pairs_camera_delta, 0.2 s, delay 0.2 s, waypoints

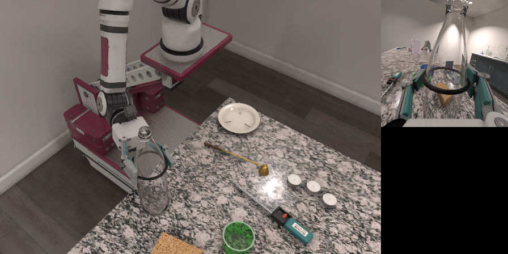R -89 93 807, 50 64 -58, -86 28 -43, 79. Camera 1752, 0 -68 -74

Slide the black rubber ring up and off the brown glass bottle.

position x=+0 y=+1 z=+1 rotation rx=+0.2 ry=+0.6 rz=-0.4 grip=-6
